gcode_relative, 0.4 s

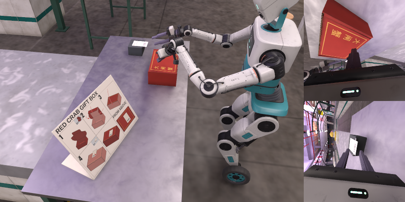R 772 -273 110, 92 12 -38, -37 -5 -93, 41. L 655 49 160, 48 -43 -76, 67 74 0, 0. Base. Camera 353 1267 981, 20 -70 -69, -96 -28 0

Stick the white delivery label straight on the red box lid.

T1 G91 G1 X4.7 Y0.2 Z-1.4
T2 G91 G1 X0.2 Y-0.2 Z0.3
